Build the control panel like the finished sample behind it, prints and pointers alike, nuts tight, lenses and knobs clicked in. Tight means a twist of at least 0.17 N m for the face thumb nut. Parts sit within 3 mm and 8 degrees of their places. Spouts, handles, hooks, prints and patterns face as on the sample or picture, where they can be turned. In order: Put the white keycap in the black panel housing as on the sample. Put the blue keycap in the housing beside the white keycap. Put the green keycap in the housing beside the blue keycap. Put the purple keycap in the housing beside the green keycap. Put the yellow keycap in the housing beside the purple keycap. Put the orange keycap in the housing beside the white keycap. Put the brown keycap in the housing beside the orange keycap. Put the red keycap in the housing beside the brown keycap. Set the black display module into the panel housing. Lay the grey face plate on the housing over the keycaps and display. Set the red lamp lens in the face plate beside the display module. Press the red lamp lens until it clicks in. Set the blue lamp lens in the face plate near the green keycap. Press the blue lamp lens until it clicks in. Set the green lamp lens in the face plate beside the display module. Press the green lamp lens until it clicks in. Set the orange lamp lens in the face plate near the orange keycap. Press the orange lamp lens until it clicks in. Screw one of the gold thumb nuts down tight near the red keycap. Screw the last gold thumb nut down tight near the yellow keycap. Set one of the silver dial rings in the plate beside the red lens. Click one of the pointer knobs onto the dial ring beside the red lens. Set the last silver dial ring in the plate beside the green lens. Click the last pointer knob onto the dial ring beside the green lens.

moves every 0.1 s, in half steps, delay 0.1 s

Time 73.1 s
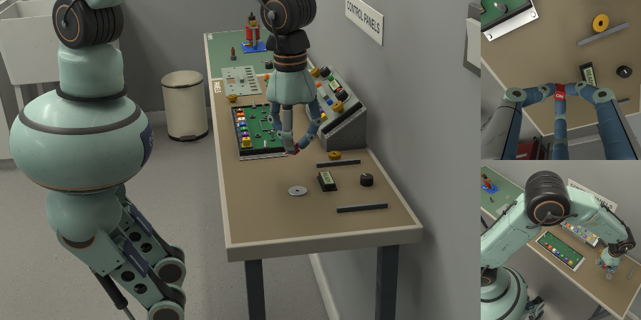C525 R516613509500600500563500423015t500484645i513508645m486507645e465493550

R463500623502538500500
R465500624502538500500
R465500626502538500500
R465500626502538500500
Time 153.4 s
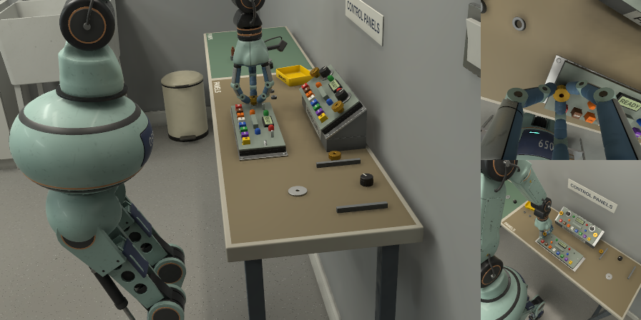C525 R500622598499600500476500403018t500484646i515508646m485508646e460484588

R502498498498610500500
R500500498500610500500
R500500498500586500500
R500498500500544500500
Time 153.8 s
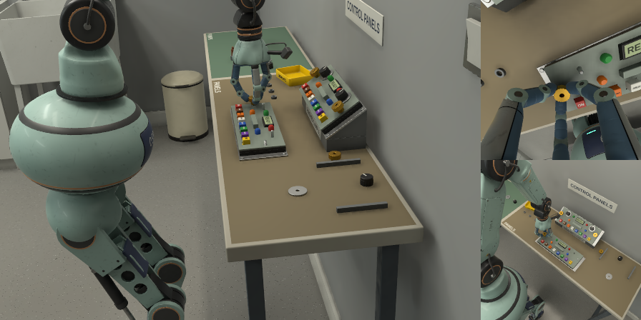C525 R501622598499600500413500450018t500484646i516508646m485509646e460484589

hold
hold
Rt500511495i484492492m513493493
R498500498500496500500t500504498i494497498m505498498
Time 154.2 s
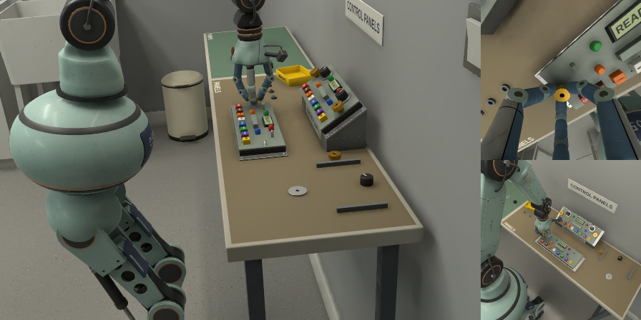C525 R501622598500600500409500459018t500485646i516508646m485509646e460484589

R498500498500490500500t500499500i501500500m499501500
R500500500500480500500t500497500i503502500m498502500
R500500500500452500500t500495500i504503500m496503500
R500500500500420500500t500493500i505503500m495503500
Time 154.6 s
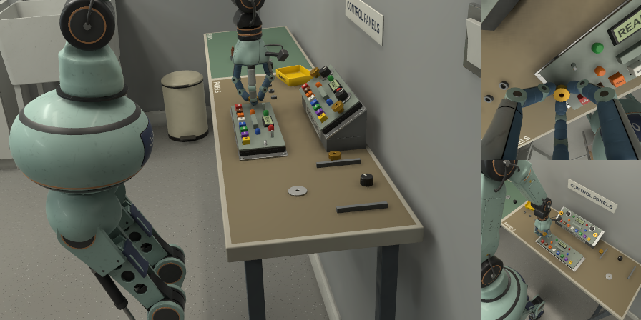C525 R501622598500600500414500448023t500482646i518510646m483510646e460484589

R500500500500402500500t500495500i503502500
R500500500500392500500i501501500m499500500
R500500500500388500500
R500500500500388500500
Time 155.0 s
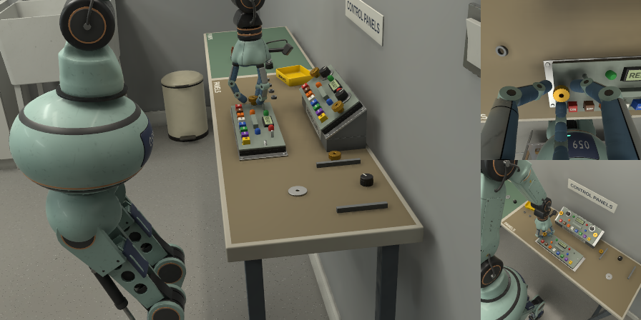C525 R501622598500600500473500404032t500476646i521512646m479512646e460484589

R500500500500390500500
R500500500500388500500
R500500500500388500500
R500500500500388500500
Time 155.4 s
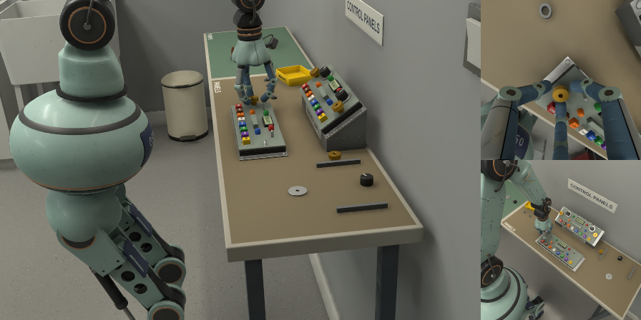C525 R501622598500600500553500415032t500476646i521512646m480512646e460484589

R500500500500388500500
R500500500500388500500
R500500500500386500500
R500500500500388500500
